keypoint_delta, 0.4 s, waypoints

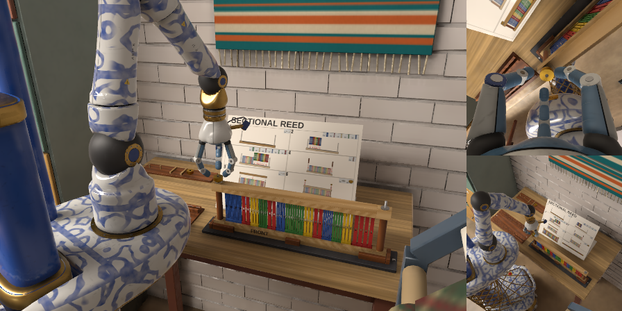R -60 475 1012, -1 100 1, -9 1 -100, 39, tips 0 -27 146, 24 14 146, -24 14 146. Base. Camera 664, -1 39 92, 100 3 0

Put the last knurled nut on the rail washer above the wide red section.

R476489577468500499529500500t500500500i500500500m500500500 B500500500
